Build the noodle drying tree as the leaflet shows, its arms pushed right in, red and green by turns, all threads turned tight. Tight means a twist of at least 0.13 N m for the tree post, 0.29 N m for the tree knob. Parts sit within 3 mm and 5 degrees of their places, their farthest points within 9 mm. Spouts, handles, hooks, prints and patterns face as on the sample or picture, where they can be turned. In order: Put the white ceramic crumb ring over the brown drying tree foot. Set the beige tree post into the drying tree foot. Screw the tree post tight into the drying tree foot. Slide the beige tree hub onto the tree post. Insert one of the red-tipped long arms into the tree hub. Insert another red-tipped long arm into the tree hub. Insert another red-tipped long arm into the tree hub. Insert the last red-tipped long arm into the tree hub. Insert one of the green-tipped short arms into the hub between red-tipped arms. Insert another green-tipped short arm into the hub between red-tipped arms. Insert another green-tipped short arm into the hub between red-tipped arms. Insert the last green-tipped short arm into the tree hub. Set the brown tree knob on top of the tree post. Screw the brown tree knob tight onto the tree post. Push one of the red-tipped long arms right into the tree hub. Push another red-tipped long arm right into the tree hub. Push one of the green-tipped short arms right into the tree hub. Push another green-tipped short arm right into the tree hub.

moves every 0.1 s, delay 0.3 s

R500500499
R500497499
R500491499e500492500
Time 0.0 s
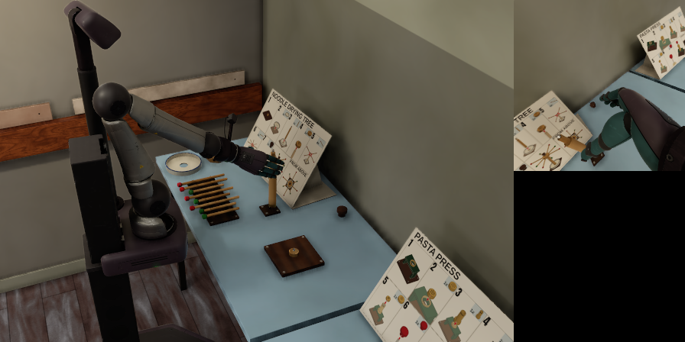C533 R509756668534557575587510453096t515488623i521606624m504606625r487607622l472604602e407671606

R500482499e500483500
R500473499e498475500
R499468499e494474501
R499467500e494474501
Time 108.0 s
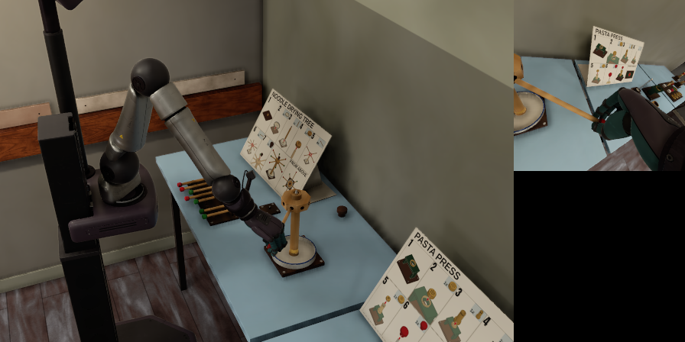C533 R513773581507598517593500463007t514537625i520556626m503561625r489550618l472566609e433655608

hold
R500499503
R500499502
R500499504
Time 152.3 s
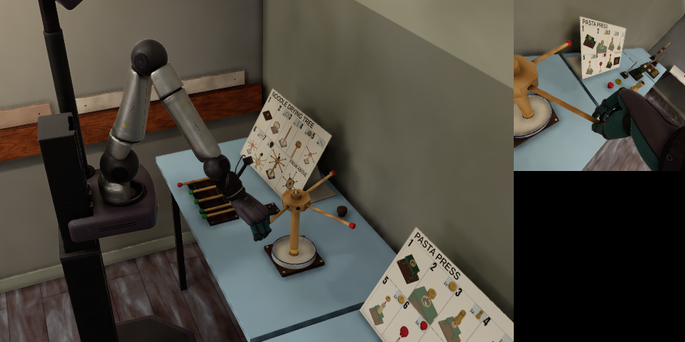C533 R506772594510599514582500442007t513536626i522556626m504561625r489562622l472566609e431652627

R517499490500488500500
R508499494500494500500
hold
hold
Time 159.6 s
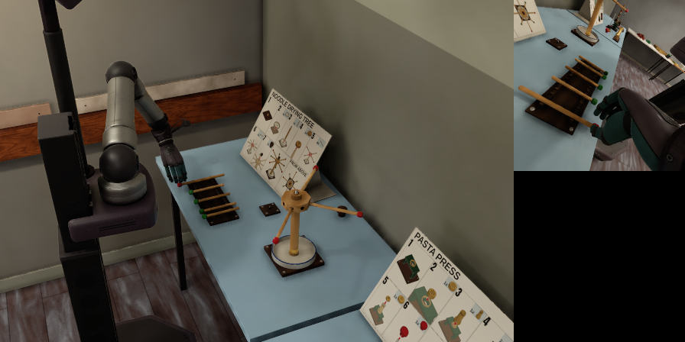C533 R430817733515599499538493408018t515530624i521563626m504563625r488564622l472566609e391699707

R499517498
R499521499500500501500
R499520499
R500512499
R500506499500500500500
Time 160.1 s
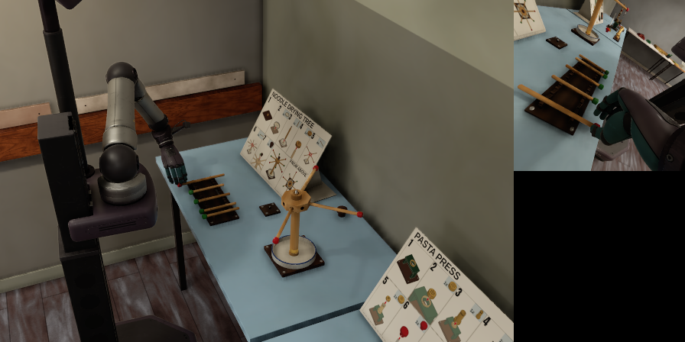C533 R430819733515599499538493408018t515530624i521563626m504563625r488564622l472566609e391700707

hold
hold
hold
Rt501509500i500494500m500496500r500491498
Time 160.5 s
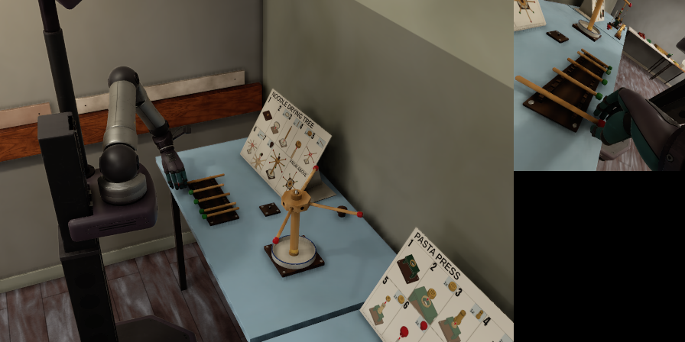C533 R430825733514599499538493408018t515530624i521563626m504563625r488564622l472566609e392705709

hold
Ri500494500r500491498
Rt500507499i500495499m500497500r500492498
Rt500510498i500494499m500495499
Rt501514497i500493499m501493499
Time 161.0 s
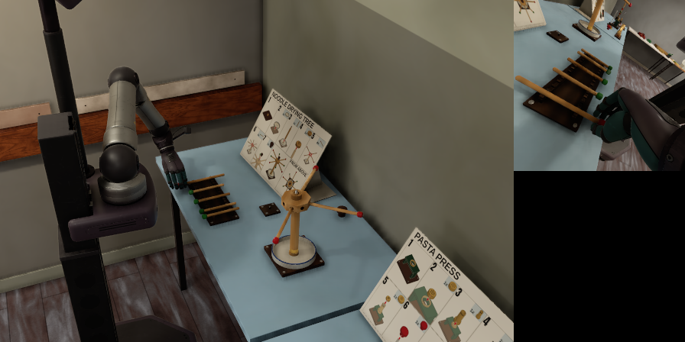C533 R430825733515599499538493408011t515535625i521560626m504561625r488558620l472566609e392705709

Rt501517495m501492497
Rt501520493i499491497m501491496
Rt500517494
hold
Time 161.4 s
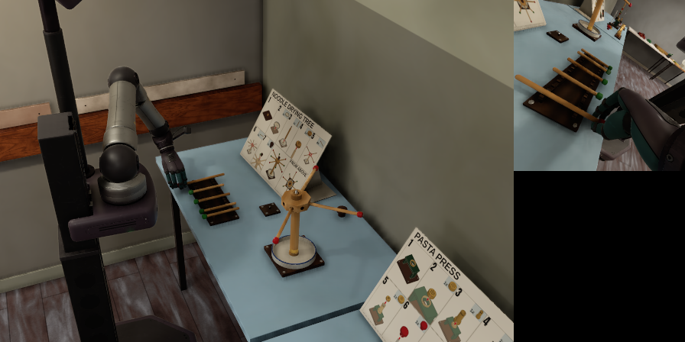C533 R430825733514599499538493408008t515537626i522557627m504561627r488550619l472566609e392705709

hold
R500488498
R502477495500501500500
R510468482500505500500e499473489
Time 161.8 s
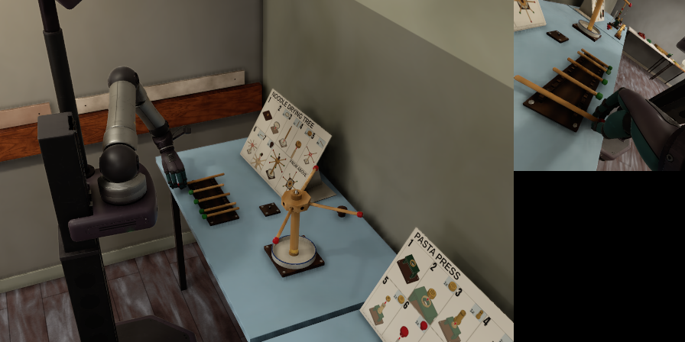C533 R430825733515599499538493408007t515537625i521557627m504561626r488550618l472566609e392705709

R519466468501509499500e499469486
R527466456501513499500e504466483
R530466451501515499500
R531467449501515499500
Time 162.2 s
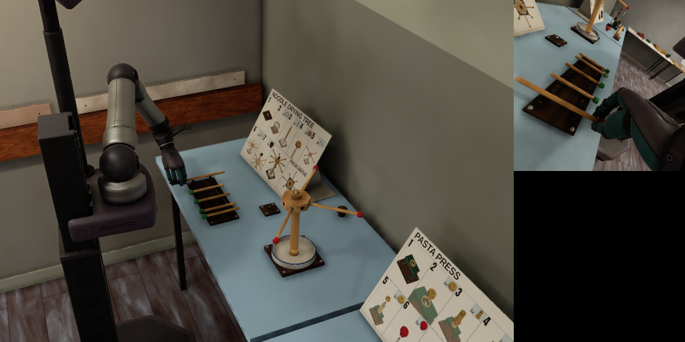C533 R431817730514599498535493407007t515537625i521557627m504561626r488550618l472566609e392697706

R531468449501515499500
R531468449501515499500
R531468449501515500500
R531468449501515500500
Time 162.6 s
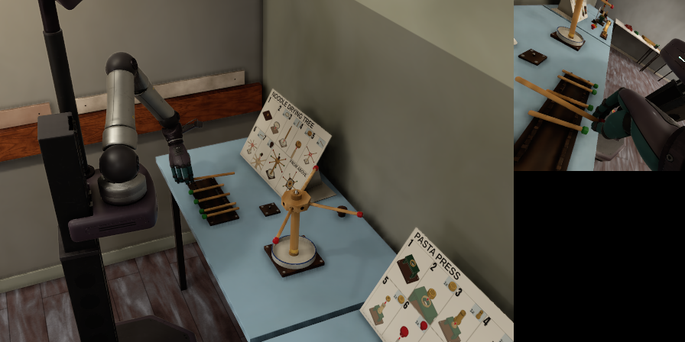C533 R442806714515599498519495402007t515537625i521557627m504561626r488550618l472566609e396684699

R531468449501515499500
R531467449501515499500
R530467449501515499500
R530468448501515499500
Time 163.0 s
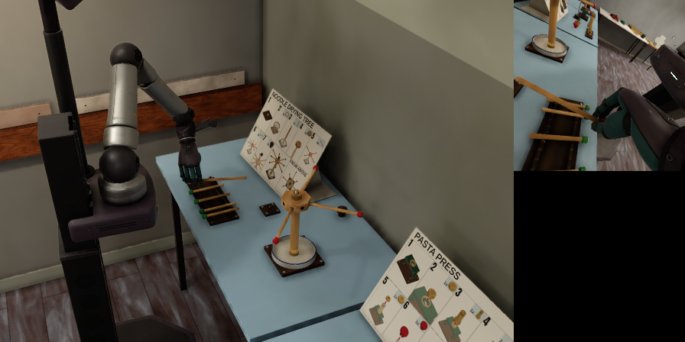C533 R451797699515599497504496400007t515537625i521557627m504561626r488550618l472566609e401677693

R530468449501515499500
R531468449501515499500
R530468449501515499500
R530469450501514499500
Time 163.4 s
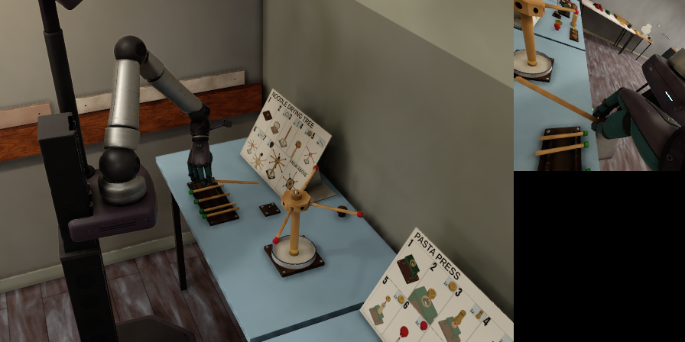C533 R462786682515599495486498401007t515537625i521557627m504561626r488550618l472566609e407668684

R528472454501513499500
R525484464500509499500
R521496476500506499500
R513503488
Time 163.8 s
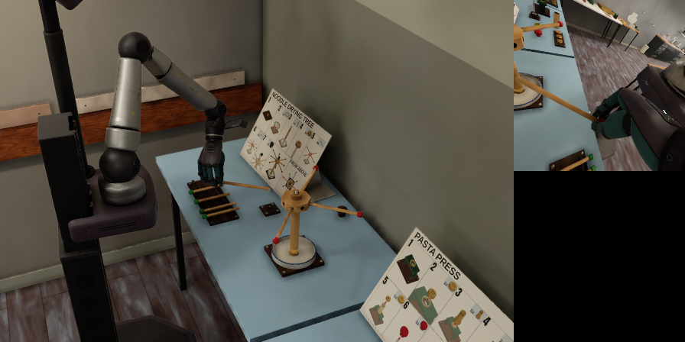C533 R472775665515599495469499405007t515537625i521557627m504561626r488550618l472566609e412662675

R506503495500501500500
hold
hold
hold
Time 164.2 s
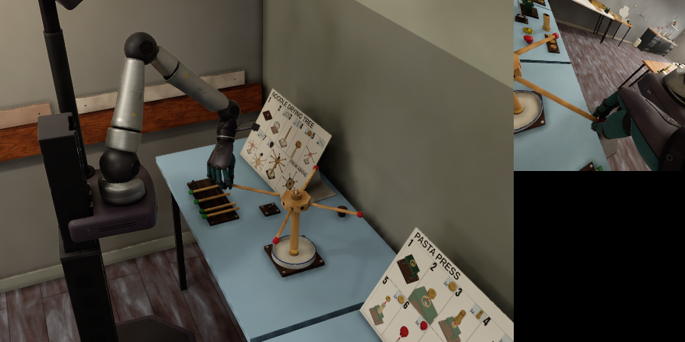C533 R481772655515599493460500408007t515537625i521557627m504561626r488550618l472566609e417662674

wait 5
R500500497501499501500
R502500496501499502500
R502500496501499502500
R501499498
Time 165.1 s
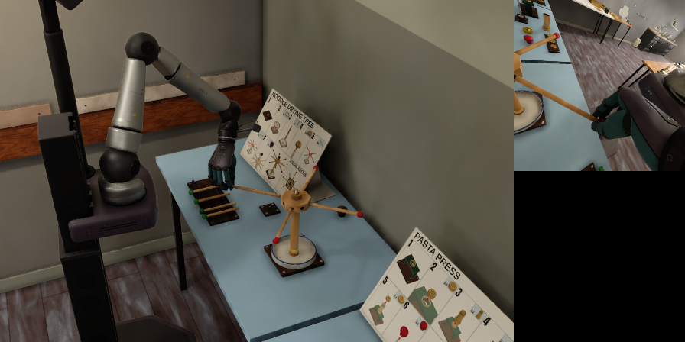C533 R481772655515599493460500408007t515537625i521557627m504561626r488550618l472566609e417662674

hold
hold
R500499499
R501499499500500501500
R503499498
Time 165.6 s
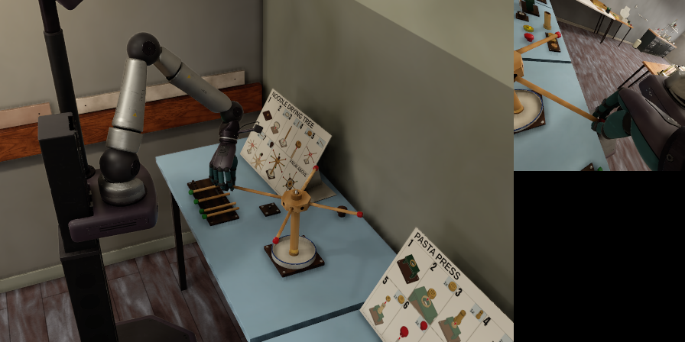C533 R481772654513599495461500408007t515537625i521557627m504561626r488550618l472566609e418662673

R505499497
R506499496
R505499496
R503500497
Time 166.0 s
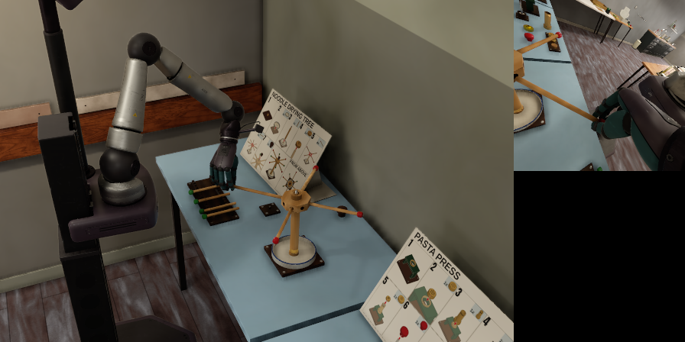C533 R482772654512599494462499408007t515537625i521557627m504561626r488550618l472566609e419662673

hold
hold
hold
R506499496
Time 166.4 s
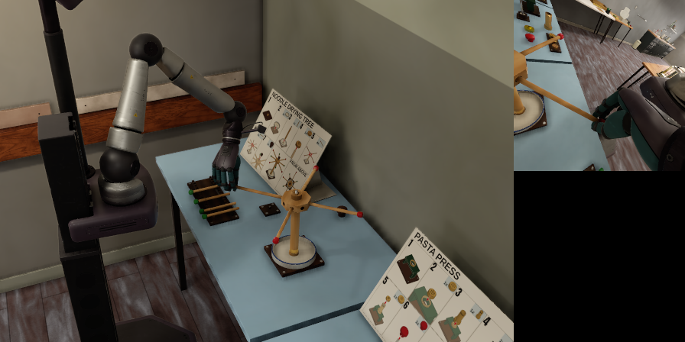C533 R483772654512599494461499408007t515537625i521557627m504561626r488550618l472566609e420663674

R511499494
R516499492
R517499492
R512500494
hold
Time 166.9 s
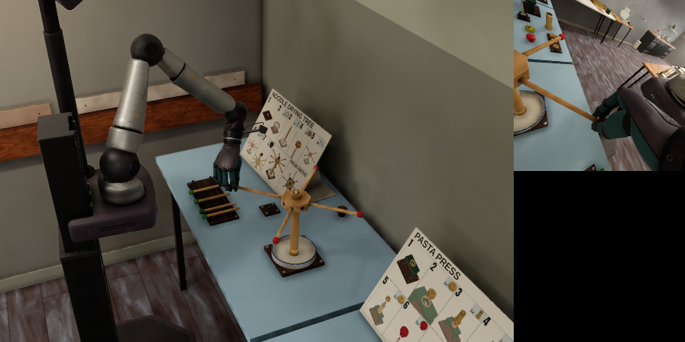C533 R485772653512599494462499408007t515537625i521557627m504561626r488550618l472566609e421663674

R502499498
R500499499t499504498m500497498r501500500
R498499499t500506497m499496497
R497499500t500507496r501500499
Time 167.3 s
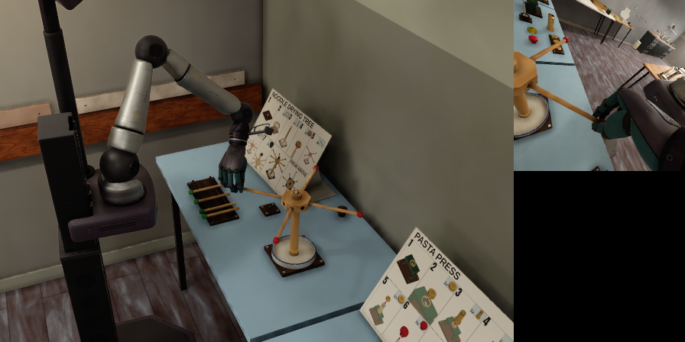C533 R489772652511599494461499408007t514537625i521557626m504561626r488550618l472566609e424665675

Rt500511495m500495496
Rt501515495m501494497r500501500
Rt501518495m501494498r499502501
hold
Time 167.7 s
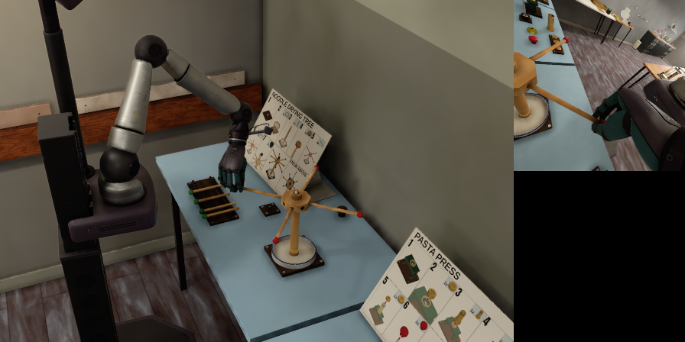C533 R488772652512599494461499408008t514535625i521556626m503561625r489549618l472566609e423664675

hold
R499500499t498505499m500498500r500499501
Rt497492500i500506500m500507500r500508502
Rt498490499i499506500m500506499r501506500
Rt499492498m501506499
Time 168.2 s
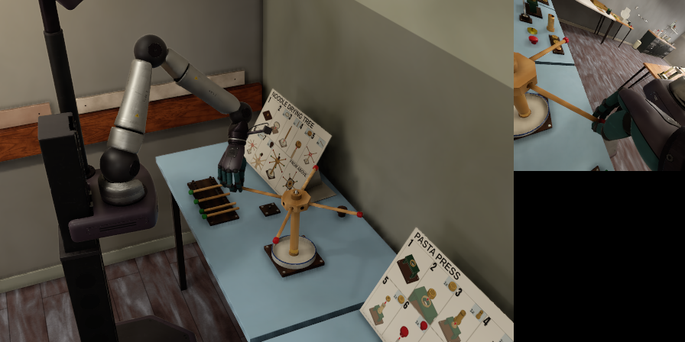C533 R488772652512599494461499408007t514537625i521557626m504561626r488551618l472566609e423664674

Rt499489499i499506500m500507500r501506499
Rt499492500i500506500r500508501
Rt498495501i501506500r499510502
Rt499499500i501506499r499511503
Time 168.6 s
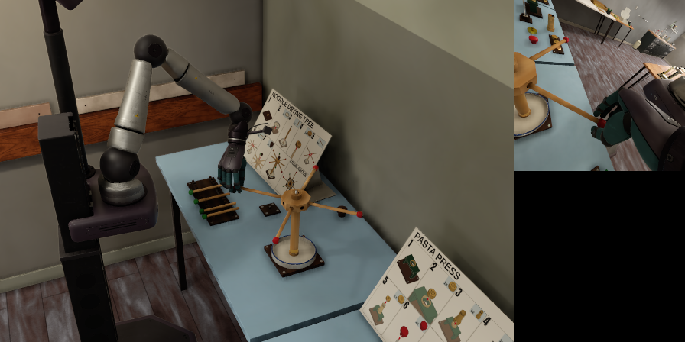C533 R488772652512599494461499408022t513528624i520562626m504567625r489557618l472566609e423664675

Rr499509502
Rt500501500
hold
hold
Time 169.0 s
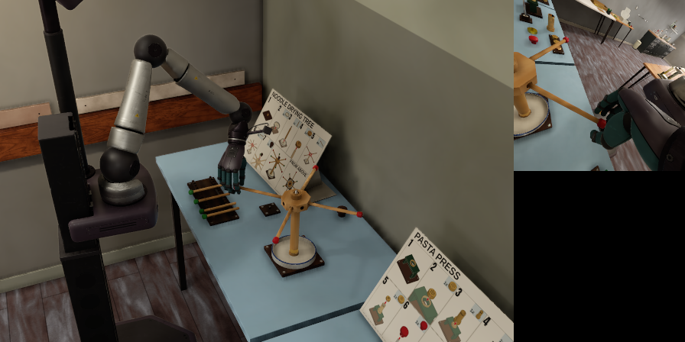C533 R488772652512599494461499408034t511522624i521569626m504572625r488569621l472566609e423664675

R496489500t504506500i500496500m500495500r500495500e495492492
R491482502500499500500
R477487508500493500500i500496500m500495500
R465502514499486500500t501504500i500496500m500495500r500495500
R459520521499481500500i500499500m500499500
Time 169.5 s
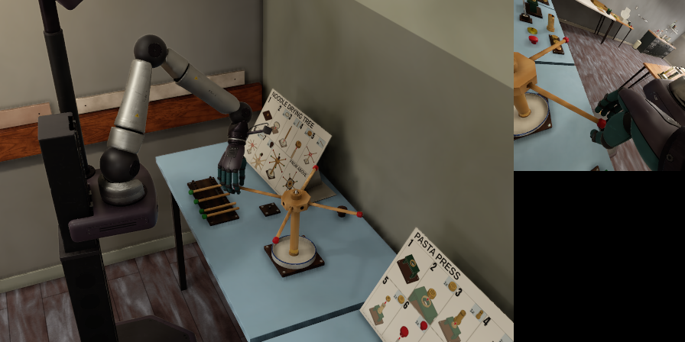C533 R488770652512599494462499408030t513525624i521569625m504570625r488570621l472566609e422662673

R460532524498479500500t501512497i500494499m500497499
R466542526498478500500t500503499i500498499
R472548527498478500500t501511497i500493499m500496499
R476551528498478500500t500498501i500501500m500500501
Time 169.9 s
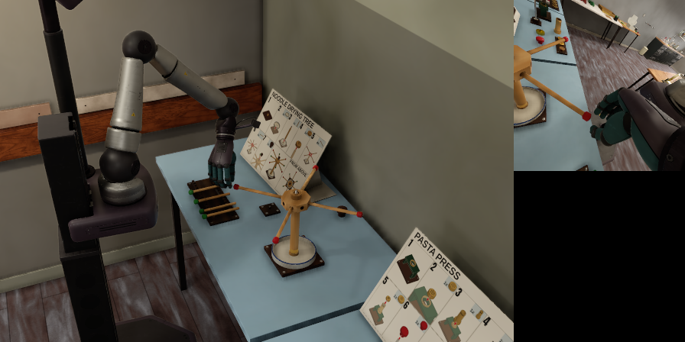C533 R479770656513599495474499404021t515529624i521565625m504565625r488565621l472566609e415659671

R478552529499478500500t501506499i500497500m500499500
R478551530499478500500t499492502i500503501m500501501
R478551530499478501500
R478550529498479501500
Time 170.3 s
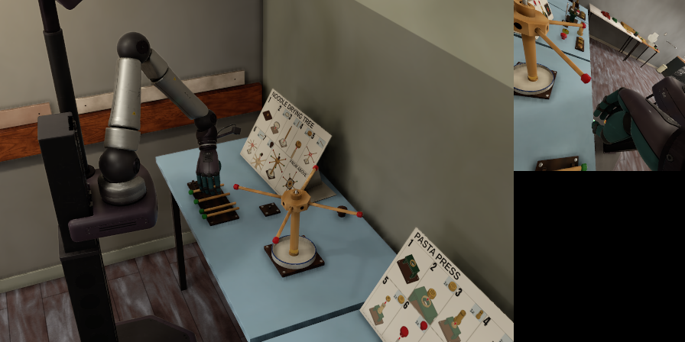C533 R467788667514599496503495400010t516537622i521561624m504563625r488564621l472566609e409667683

R480549527499480500500
R485542520499486500500
R491534511500492500500e494529520
R496520504e501517511
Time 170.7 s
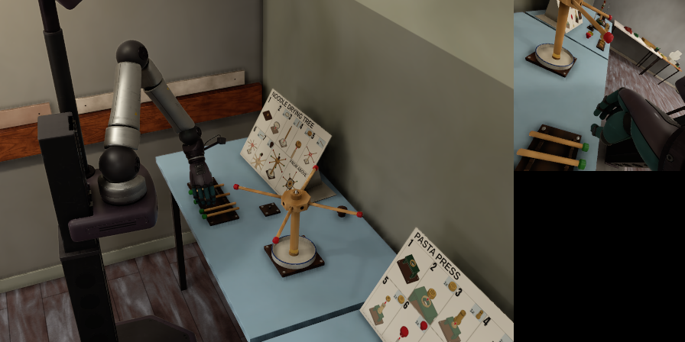C533 R460806678514599497528493404018t515531624i521563625m504564625r488564621l472566609e403680696

R499510499
hold
hold
hold
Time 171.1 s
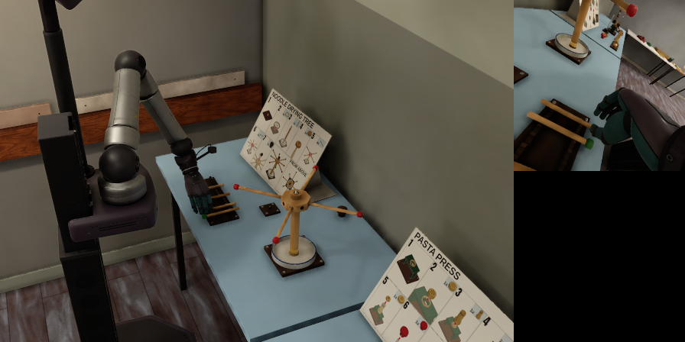C533 R457817682515599498537493407018t515531624i521563625m504564625r488564621l472566609e401688701

R499508500500499500500e495510506
R500516500e492519511
R500521500e493524513
R500518499
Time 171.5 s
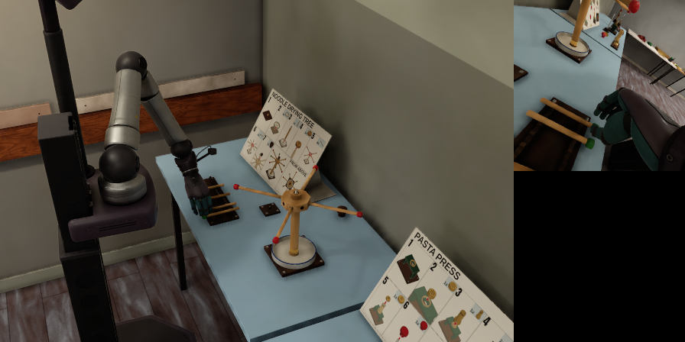C533 R457817682515599499537493407018t515531624i521563625m504564625r488564621l472566609e401688701

R499512499
hold
hold
hold
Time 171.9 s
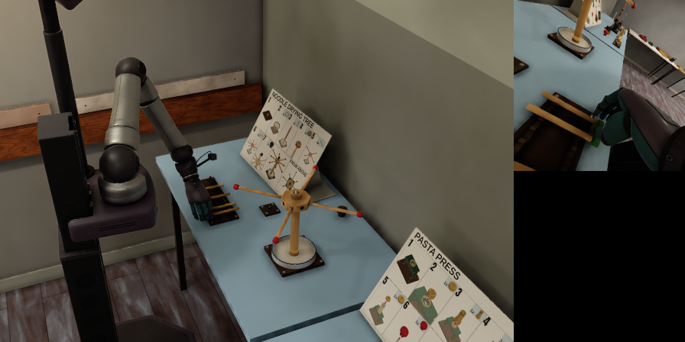C533 R457824682515599498538493408018t515531624i521563625m504564625r488564621l472566609e400695705

hold
Rt501509501i500494500m500496500r500491498
hold
Rt501508500r500492498
Rt500507499i500494500m500496499r500492498
Rt500509497m501494498
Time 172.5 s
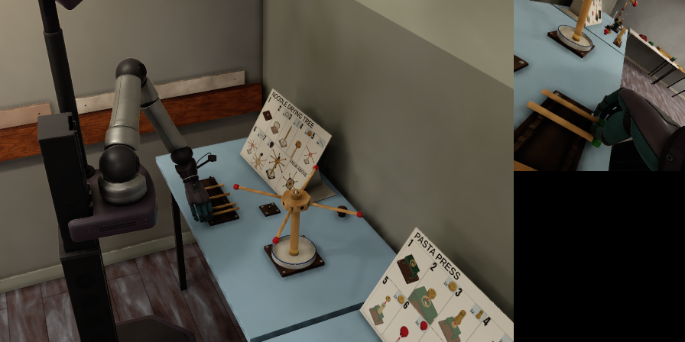C533 R457825682515599499538493408016t515531624i521563625m504563626r488563621l472566609e400696706

Rt500511496m501492497
Ri500493498m501491496
Rt499512496i499492498m500490496
Rt499515495m500489495
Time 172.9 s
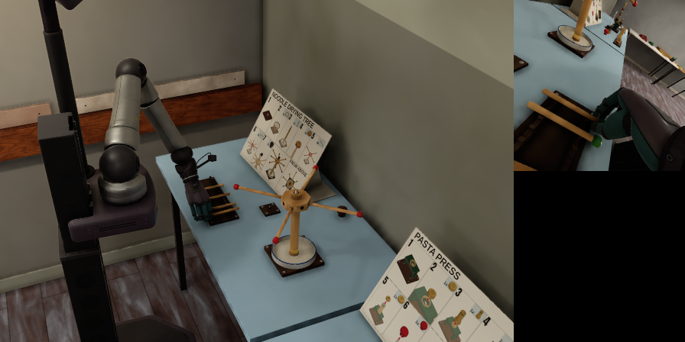C533 R457825682515599499538493408009t515536625i521558626m504561626r488551619l472566609e400696706

hold
hold
R501488498
R503478494500498500500
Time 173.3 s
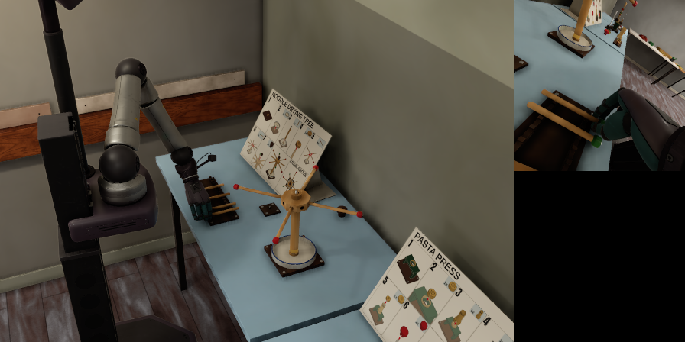C533 R457825682515599499538493408007t515536625i521556627m504560626r488550618l472566609e400696706

R512472479500493500500
R521475462501488500500
R529479448501485500500
R530481441501483500500
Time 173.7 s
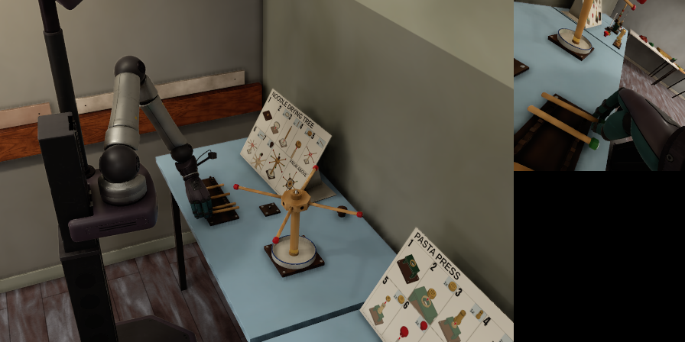C533 R458820682515599499539493408007t515536625i521556627m504560625r488550618l472566609e399693704

R527483438501484500500
R524484437501484500500
R522485436501486500500
R521485435500486500500e518544521
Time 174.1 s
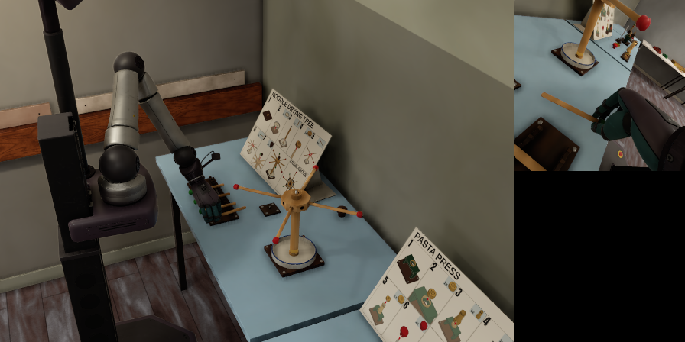C533 R467813665514599502555494417007t515536625i521556627m504560625r488550618l472566609e400689702

R519485434500487500500e530556521
R518485434500488500500e545563517
R517486435501488500500e564564507
R517486435501488500500e581559493
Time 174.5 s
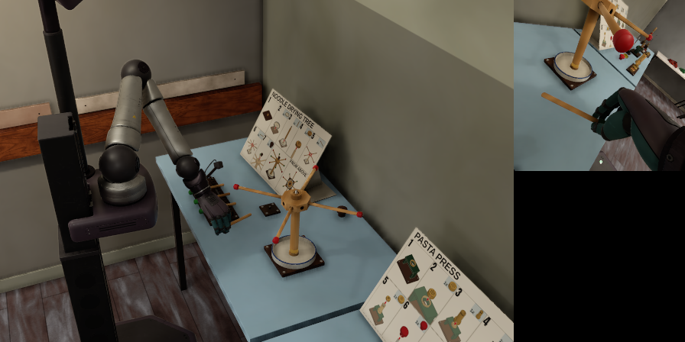C533 R476808641512599506570495429007t515536625i521556627m504560625r488550618l472566609e406702708

R518487435501488500500e593550477
R520486435501488500500e598541460
R522486436501487500500e596532446
R523485437501487500500e588521435
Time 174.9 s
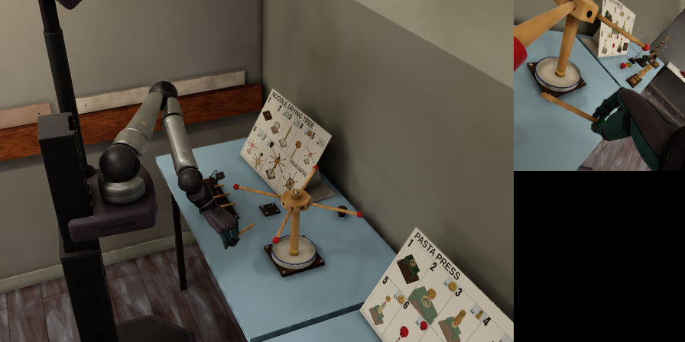C533 R481804621511599508578496438007t515536625i521556627m504560625r488550618l472566609e423718710

R526484438501486500500e578513427
R530483440502485500500e567506425
R535481445502483500500e554502428
R541479450501481500500e542497432
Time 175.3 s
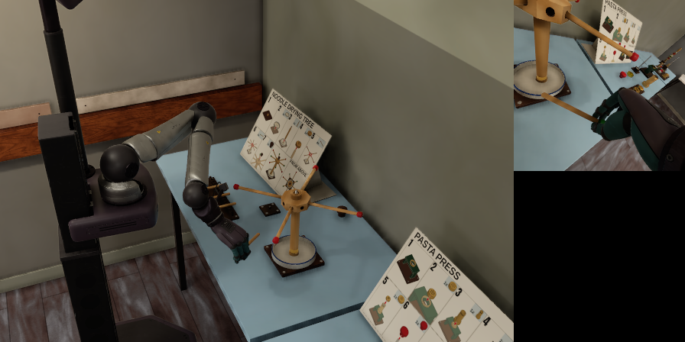C533 R489799600509599510587497450007t515536625i521556627m504560625r488550618l472566609e456730694

R547476460501479500500e531492442
R552474471501478500500e522491450
R555474484501477500500e515489461
R556475495501477500500e510491469
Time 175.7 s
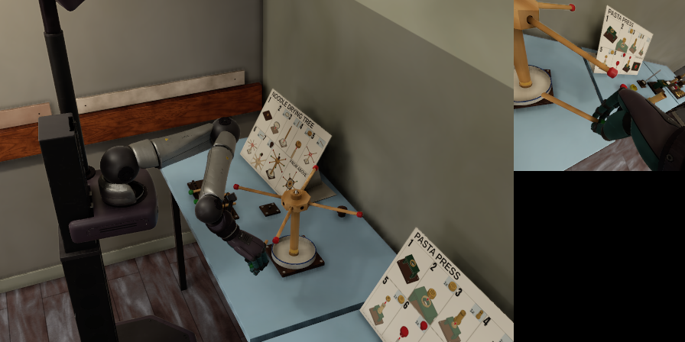C533 R504791580505599513596499472007t515536625i521556627m504560625r488550618l472566609e479731664

R557473506501477500500e507489476
R556474514502477500500e505489480
R556474522502477500500e504489482
R555475527502477500500e503490484
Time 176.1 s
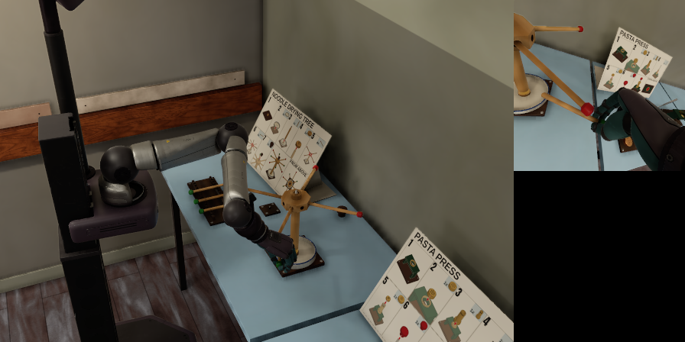C533 R521784576501599515600500496007t515536625i521556627m504560625r488550618l472566609e483728654

R553475530501478500500e502490486
R548477530501480500500e502493486
R532487528501486500500e501497494
R516498523501492499500e499501504
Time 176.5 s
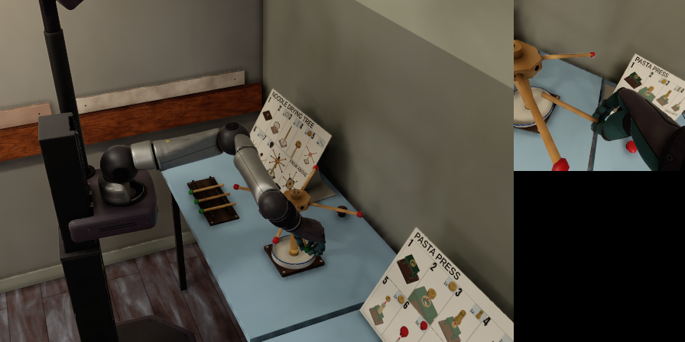C533 R540775584495598517597500523007t515536625i521556627m504560625r488550618l472566609e484724647

R504503515
R500503508500499499500
hold
hold
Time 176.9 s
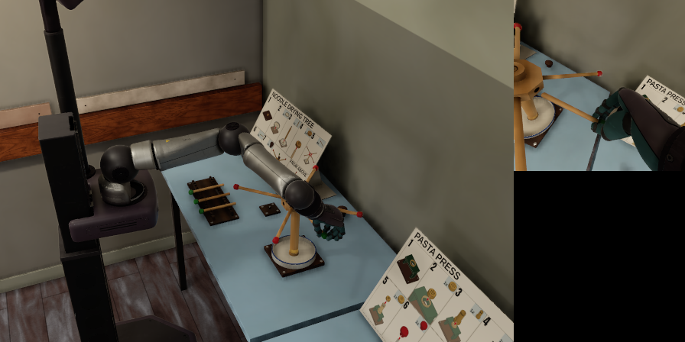C533 R551772593492598517592500539007t515536625i521556627m504560625r488550618l472566609e485723645

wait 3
R498499500
hold
hold
R499499501
hold
hold
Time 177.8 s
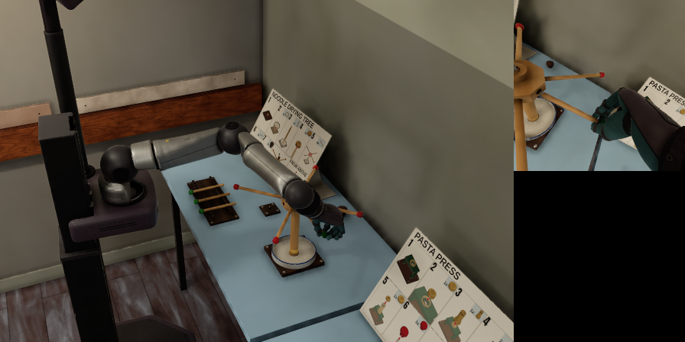C533 R550772594493598517592500539007t515536625i521556627m504560625r488550618l472566609e485723646

hold
R498499500501500500500
R497499501502501501500
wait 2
R498499502
R497499504
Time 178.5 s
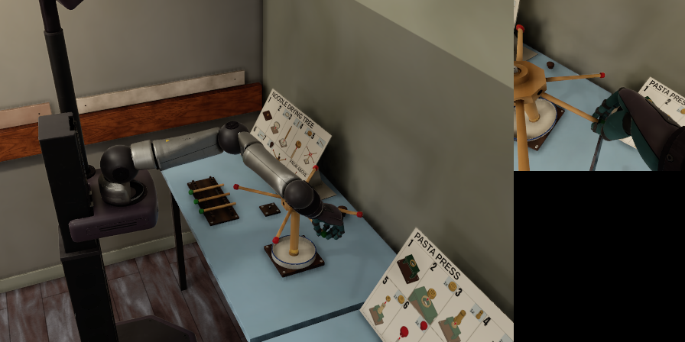C533 R550772594492598518592500538007t515536625i521556627m504560625r488550618l472566609e485723646

R496499506
R496499507
hold
hold
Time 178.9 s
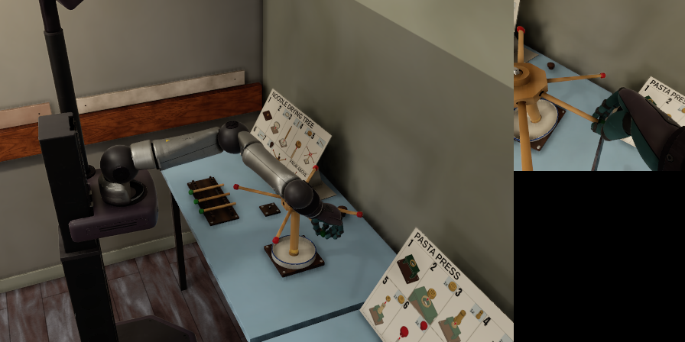C533 R549772596492598519592500538007t515536625i521556627m504560625r488550618l472566609e484723647

hold
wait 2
R496499506
R494499511
R492499516
